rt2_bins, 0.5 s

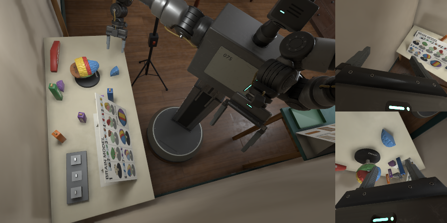R 87 -618 979, 53 25 -81, -34 94 7, 76. L 413 60 1430, 71 0 -71, -31 -90 -32, 110. Base. Camera 713 -112 1955, -43 -4 -90, -51 84 21

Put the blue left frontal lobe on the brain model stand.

0 132 97 97 135 103 192 79 128 128 128 128 128 128 0 128 128 128
